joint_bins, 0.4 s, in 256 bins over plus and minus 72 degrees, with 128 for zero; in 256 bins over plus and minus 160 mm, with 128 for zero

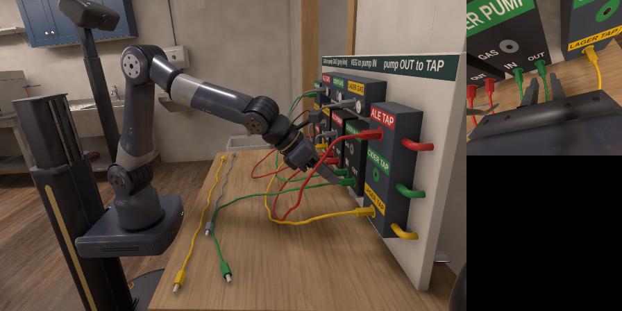R joints 21 30 78 25 30 -35, 654 -176 124, 71 -4 -71, -6 -100 0, 26. Torso joints 352. Base. Camera 489 -757 404, -10 94 -34, 99 7 -10

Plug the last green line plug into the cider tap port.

125 105 153 88 121 184 68 128 128 128 128
